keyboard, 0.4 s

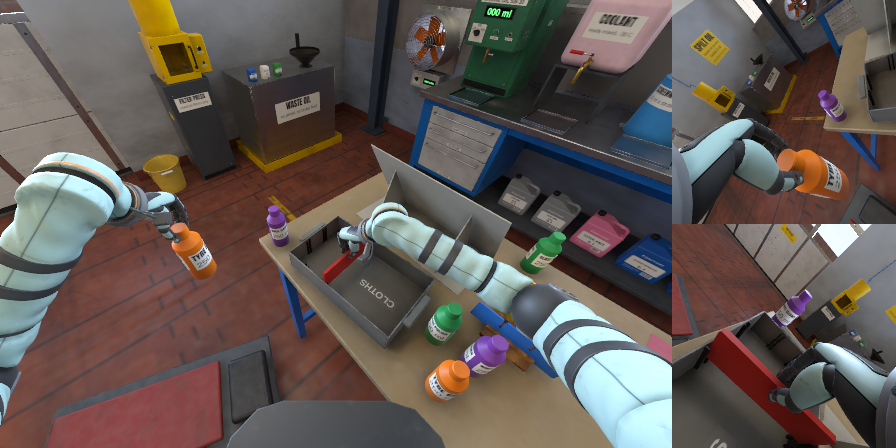R 33 558 422, -1 100 0, -71 -1 70, 2, tips 12 30 104, 18 44 106, 2 45 105. L -307 371 335, 0 100 0, 9 0 -100, 23, tips 13 -22 105, 17 -58 106, 3 -56 105. Base. Head 0 45. Camera 1503, 0 72 69, 100 0 0

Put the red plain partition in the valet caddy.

R> f8 x2 L> x15 thumb 0 3 1 index 1 -2 0 middle 0 -1 0
